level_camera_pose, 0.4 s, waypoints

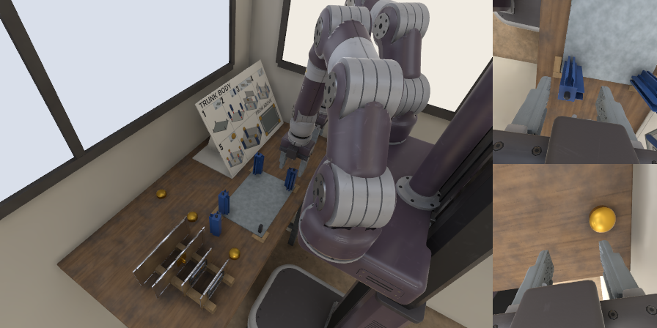R 326 704 896, 0 100 0, 53 0 85, 58. L 185 650 649, -1 100 0, -85 -1 52, 58. Base. Camera 756, 3 70 71, 100 -5 0
R581676474500600500553500585058 L546663412499600500415499552058 B500500500

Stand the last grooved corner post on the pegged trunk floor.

L516657389499600501409499541058
